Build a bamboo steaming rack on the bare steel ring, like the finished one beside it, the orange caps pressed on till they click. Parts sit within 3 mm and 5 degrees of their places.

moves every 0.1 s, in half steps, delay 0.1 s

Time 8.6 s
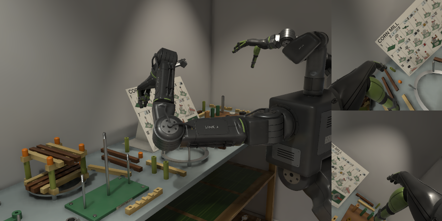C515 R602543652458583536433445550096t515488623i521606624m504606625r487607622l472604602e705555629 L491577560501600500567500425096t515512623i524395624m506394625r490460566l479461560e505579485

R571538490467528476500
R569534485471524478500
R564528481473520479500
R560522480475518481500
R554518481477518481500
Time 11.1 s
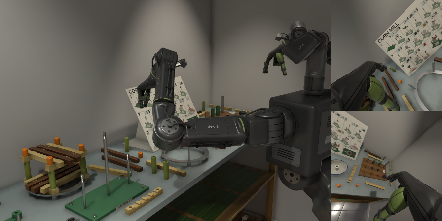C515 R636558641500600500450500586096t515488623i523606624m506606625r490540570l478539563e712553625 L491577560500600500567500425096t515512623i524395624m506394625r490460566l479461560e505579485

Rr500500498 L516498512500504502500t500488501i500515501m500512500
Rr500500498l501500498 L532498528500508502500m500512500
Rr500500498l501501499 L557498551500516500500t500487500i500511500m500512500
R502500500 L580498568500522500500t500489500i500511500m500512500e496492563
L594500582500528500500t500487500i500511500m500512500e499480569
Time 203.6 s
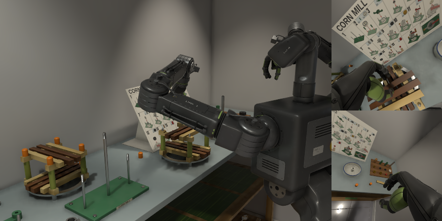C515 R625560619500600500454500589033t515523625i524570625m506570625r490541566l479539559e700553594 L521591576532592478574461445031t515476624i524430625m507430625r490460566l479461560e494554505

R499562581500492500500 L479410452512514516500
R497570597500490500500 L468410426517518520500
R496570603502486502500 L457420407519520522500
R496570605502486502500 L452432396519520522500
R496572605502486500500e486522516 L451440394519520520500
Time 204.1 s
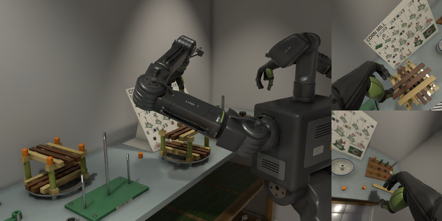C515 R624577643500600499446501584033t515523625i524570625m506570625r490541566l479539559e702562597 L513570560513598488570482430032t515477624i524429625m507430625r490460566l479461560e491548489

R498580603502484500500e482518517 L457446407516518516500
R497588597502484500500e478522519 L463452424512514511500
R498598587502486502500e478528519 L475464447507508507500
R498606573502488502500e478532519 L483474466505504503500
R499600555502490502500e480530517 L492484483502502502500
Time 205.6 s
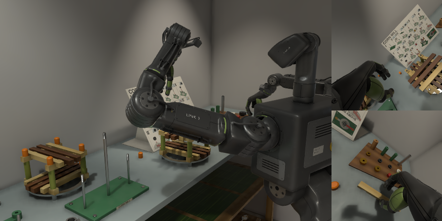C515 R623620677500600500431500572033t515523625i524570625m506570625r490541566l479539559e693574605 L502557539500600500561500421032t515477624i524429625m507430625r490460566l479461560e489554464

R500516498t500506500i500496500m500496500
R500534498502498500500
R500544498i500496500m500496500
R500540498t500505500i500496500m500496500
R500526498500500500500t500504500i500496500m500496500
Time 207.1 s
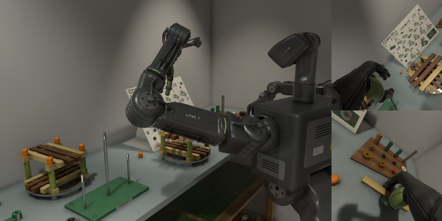C515 R623630677500600500430500571014t515533624i523562626m506562625r490541562l479540555e693578605 L502557539500600500561500421032t515477624i524429625m507430625r490460566l479461560e489554464

R500474498r500500497l500500498
R499446494500502500500
R496420488500506500500i500496499r500501497l500501498
R492404473500510500500e507462493
R485398452500512500500
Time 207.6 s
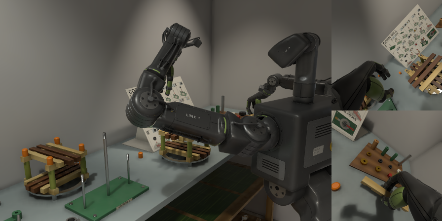C515 R622617675500600500432500573014t515533624i524562625m506562625r491541558l479540552e693575604 L502557539500600500561500421032t515477624i524429625m507430625r490460566l479461560e489554464

R479400432500514500500r499501499l500501499
R475410419500514500500
R475424421500514500500
R478436430500510498500
R485448448498506498500
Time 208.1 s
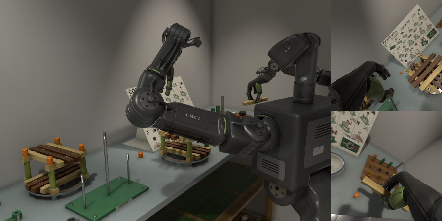C515 R617594657500600501442499581014t515533624i524562625m506562625r490542557l478542551e696567601 L502557539500600500561500421032t515477624i524429625m507430625r490460566l479461560e489554464

R489460465498504500500
R493476481
hold
R500496498500500500500
hold
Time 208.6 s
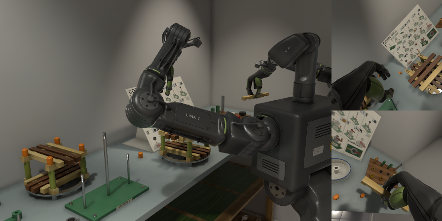C515 R615587650500600500444500583014t515533624i524562625m506562625r490542557l478542551e696563601 L502557539500600500561500421032t515477624i524429625m507430625r490460566l479461560e489554464

hold
B500502502
B498510507
B496521514
B493533522
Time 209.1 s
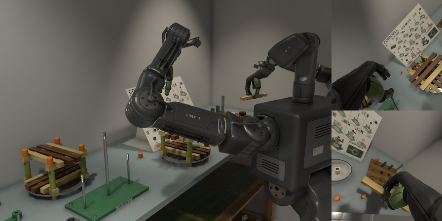C515 R612588649500600500443500582014t515533624i524562625m506562625r490542557l478542551e694563601 L500557537500600500562500422032t515477624i524429625m507430625r490460566l479461560e488554462

B491543528
B489552534
B487558538
B486562542
L504498497 B486564543
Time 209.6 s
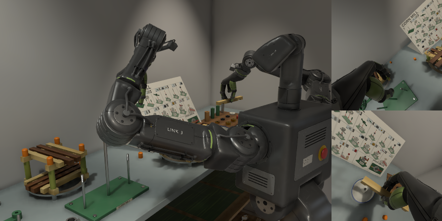C515 R574587628500600500433500575014t515533624i524562625m506562625r490542557l478542551e665563592 L477557503500600500571500430032t515477624i524429625m507430625r490460566l479461560e476554431

B486564543
B485563542
B486560541
B488554537
B490546531
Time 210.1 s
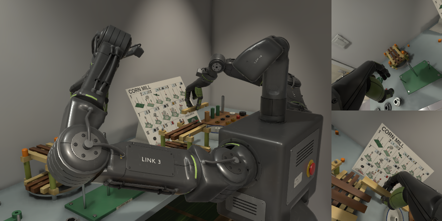C515 R531587594500600500423500563014t515533624i524562625m506562625r490542557l478542551e626563573 L454558455500600500581500442032t515477624i524429625m507430625r490460566l479461560e464554385

B492537525
B495527518
B497516511
hold
Rt502509498r500501499
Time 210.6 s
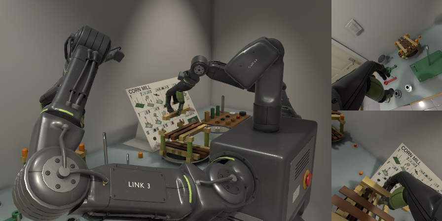C515 R513587577500600500418500558014t515533624i524562625m506562625r490542557l478542551e606564560 L447558433500600500585500448032t515477624i524429625m507430625r490460566l479461560e461553360

hold
hold
hold
hold
hold
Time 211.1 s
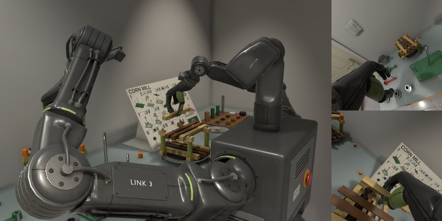C515 R513587578500600500418500558014t516533625i524562625m506562625r490543556l478542551e606563561 L447557434500600500585500448032t515477624i524429625m507430625r490460566l479461560e461554359

hold
R499504496495500493500
R499510490490502485500
R496516484483504476500
R494520485478504471500
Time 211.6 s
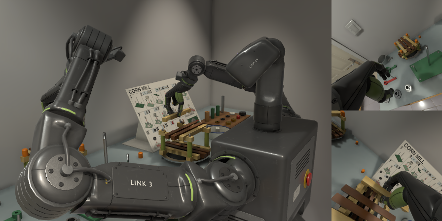C515 R513589576507600495419509558014t516533625i524562625m506562625r490543556l478542551e604563561 L447557434500600500585500448032t515477624i524429625m507430625r490460566l479461560e461554359

R494522487478504469500
R497522490480502472500
R499520494485502480500
R500518498492502489500
R502508500
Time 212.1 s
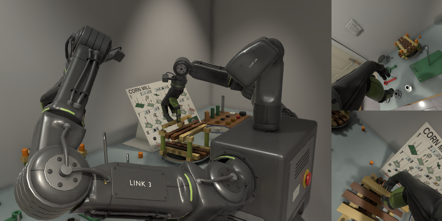C515 R513595573530593477426538556014t516533625i524562625m506562625r490543556l478542551e590560561 L447557434500600500585500448032t515477624i524429625m507430625r490460566l479461560e461554359

R502500500500500498500
hold
hold
hold
hold
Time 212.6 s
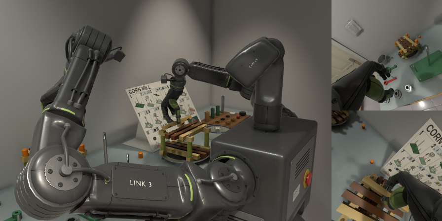C515 R513596573531592477427539556014t516533625i524562625m506562625r490543556l478542551e589561561 L447557434500600500585500448032t515477624i524429625m507430625r490460566l479461560e461554359

hold
hold
Rt500509497
hold
R500502498
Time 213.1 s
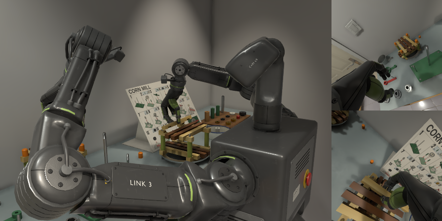C515 R513596573531592477427539556014t515533625i524562625m506562625r490543556l478542551e589561561 L447557434500600500585500448032t515477624i524429625m507430625r490460566l479461560e461554359

R493510495500496500500
R491514493
R495514497
R502512502
R506508503
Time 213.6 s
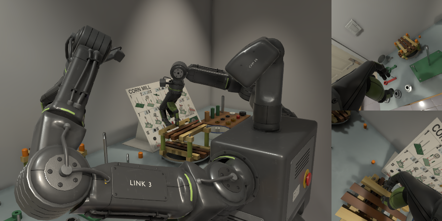C515 R511599572532592477426539555014t515533624i524562625m506562625r490543556l478542551e588562561 L447557434500600500585500448032t515477624i524429625m507430625r490460566l479461560e461554359

R504504501
R499502496
R497502496
R500502498
R502500500
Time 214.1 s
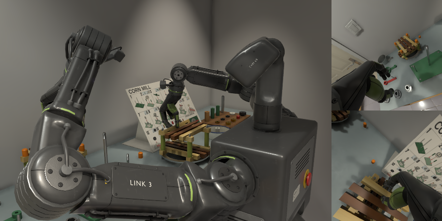C515 R511601573532592477426539555014t515533624i524562625m506562625r490543556l478542551e588563561 L447557434500600500585500448032t515477624i524429625m507430625r490460566l479461560e461554359

hold
R502498500
hold
hold
hold
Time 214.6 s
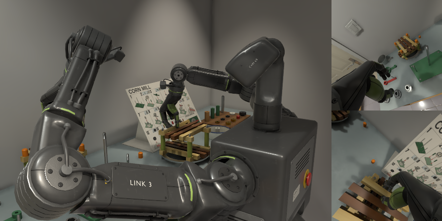C515 R511601573532592477426539555014t515533624i524562625m506562625r490543556l478542551e589563561 L447557434500600500585500448032t515477624i524429625m507430625r490460566l479461560e461554359

Rt500505499i499497499m500497499
R500498500t500501500i500499500m500499500
Rt500498500i500502500m500502500
Rt500496500i500504500m500504500
Rt500494500i500507500m500507500r500499502l500499501
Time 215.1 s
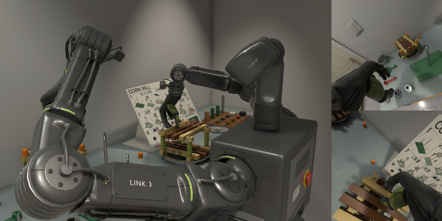C515 R511601573532592477426539555017t515531625i524563625m506563625r490543556l478542551e588563561 L447557434500600500585500448032t515477624i524429625m507430625r490460566l479461560e461554359

R500494500t500493500i500505500m500505500r500500504l501498503
R500484500t500494500r500499503l501498505e497486496
R498472502t500495500r500498506
R498464502502500502500r500499504
R498464502t500501500r500501503l500500502
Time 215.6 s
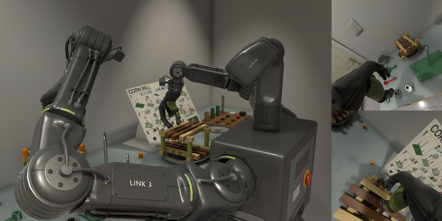C515 R510597573532592477426539555030t515524624i524569625m506569625r490541562l479539556e588561561 L447557434500600500585500448032t515477624i524429625m507430625r490460566l479461560e461554359

R498476500r500500502
R500490500r500500502l500500502
Rl500500502
Rr500500502
Rr500499501
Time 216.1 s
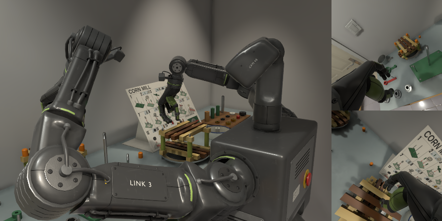C515 R510594574531592478426538555029t515525624i524569625m506569625r490541565l478539559e586559560 L447557434500600500585500448032t515477624i524429625m507430625r490460566l479461560e461554359

hold
R504496499t500498500i500502500m500502500
R515488510500502500500
R533480522500504502500
R560480542503510504500
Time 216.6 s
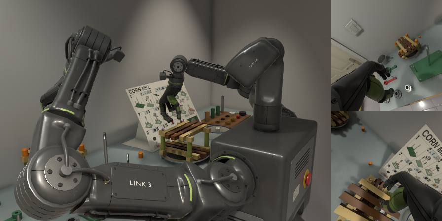C515 R512592575531592478426538556032t515523625i524570625m507570625r490540566l478539559e587559560 L447558434500600500585500448032t515477624i524429625m507430625r490460566l479461560e461554359

R585482559505514505500
R600488571507516507500
R605494575507518509500e586518494
R607500576507520509500
R607502576509522509500
